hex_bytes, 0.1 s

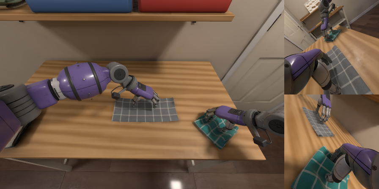R 329 500 224, 0 100 1, -58 -1 81, 45, tips 15 19 124, 21 77 125, 4 79 125, -12 76 122. L 13 474 310, 0 100 0, -100 0 1, 80, tips 15 1 124, 21 -94 125, 4 -94 126, -12 -94 122. Base. Head 0 52. Camera 1317, 0 78 62, 100 0 0

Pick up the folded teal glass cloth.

8008008008008008008FE8008008008008008008008008008007F18008008008008008008002B0800800800800800800800800800800800800800800800800800
